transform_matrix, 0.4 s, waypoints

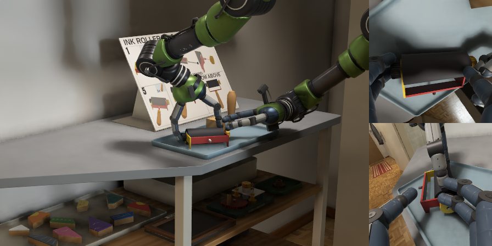R 490 69 61, 50 85 -17, 83 -53 -19, 32, tips 0 -28 146, 12 26 146, -12 17 144. L 556 124 45, -16 -22 -96, -59 -76 27, 97, tips 0 57 145, 12 -56 146, -12 -59 146. Base. Camera -484 1368 473, 64 -73 -25, -75 -66 1
right matrix: 0.253 0.825 0.505 0.490 0.047 -0.532 0.846 0.069 0.966 -0.191 -0.174 0.061; gripper: 0.032; thumb: 0.000 -0.028 0.146; index: 0.012 0.026 0.146; middle: -0.012 0.017 0.144
left matrix: 0.791 -0.591 -0.157 0.556 -0.611 -0.761 -0.216 0.124 0.008 0.268 -0.964 0.045; gripper: 0.097; thumb: 0.000 0.057 0.145; index: 0.012 -0.056 0.146; middle: -0.012 -0.059 0.146
base: 0.000 0.000 0.000

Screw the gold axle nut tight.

right matrix: 0.283 0.820 0.497 0.488 0.049 -0.530 0.847 0.069 0.958 -0.215 -0.191 0.047; gripper: 0.042; middle: -0.012 0.037 0.148
left matrix: 0.790 -0.594 -0.153 0.550 -0.613 -0.766 -0.194 0.121 -0.002 0.247 -0.969 0.030; gripper: 0.082; thumb: 0.000 0.028 0.145; index: 0.012 -0.055 0.147; middle: -0.012 -0.014 0.143
